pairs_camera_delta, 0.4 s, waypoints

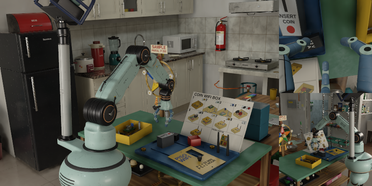R 158 182 1950, -2 95 32, -17 -32 93, 74, tips 0 -45 147, 39 22 147, -39 22 147. Base. Camera 804, -5 -96 -26

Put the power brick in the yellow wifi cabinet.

position x=+37 y=+25 z=-22 rotation rx=-9.4 ry=-15.2 rz=-3.4 grip=-1 thumb thumb_x=+0 thumb_y=+1 thumb_z=+0 index index_x=+0 index_y=+0 index_z=+0 middle middle_x=-1 middle_y=+0 middle_z=+0 | base forward=+0 left=+0 turn_left=+0.0
